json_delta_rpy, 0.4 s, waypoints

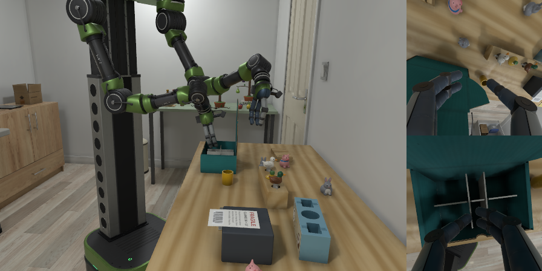R 497 92 88, 29 7 -96, 58 -80 12, 7, tips 0 -13 145, 12 11 146, -12 11 147. L 690 127 209, 4 -22 -98, 79 -59 16, 43, tips 0 31 146, 12 -30 146, -12 -30 146. Base. Camera 1280 -813 423, -66 71 -24, 73 68 1

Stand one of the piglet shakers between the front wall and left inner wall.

{"right": {"position": {"x": 58.9, "y": -61.0, "z": 42.7}, "rotation": {"roll": -5.1, "pitch": -10.4, "yaw": -0.3}, "grip": 0.25, "thumb": {"thumb_x": 0.0, "thumb_y": -11.0, "thumb_z": 0.0}, "index": {"index_x": 0.0, "index_y": 13.4, "index_z": 0.5}, "middle": {"middle_x": 0.0, "middle_y": 12.9, "middle_z": 0.1}}, "left": {"grip": 0.35, "thumb": {"thumb_x": 0.0, "thumb_y": -0.2, "thumb_z": 0.0}, "index": {"index_x": 0.0, "index_y": -0.6, "index_z": 0.5}, "middle": {"middle_x": 0.0, "middle_y": 0.6, "middle_z": 0.5}}}
